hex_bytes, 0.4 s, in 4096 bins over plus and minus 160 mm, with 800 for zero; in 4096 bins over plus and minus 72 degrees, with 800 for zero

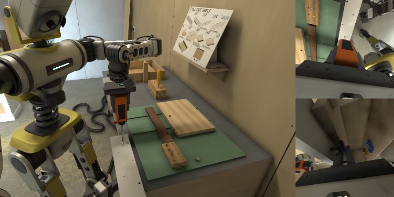R -82 641 499, 68 1 73, 0 100 0, 11. L -95 369 600, 0 100 0, -95 0 -30, 42. Base. Camera 1431, 1 48 88, 100 -2 0

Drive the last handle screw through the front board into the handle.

800800800800800800FFF7D28B78C2800800800B5B800800800
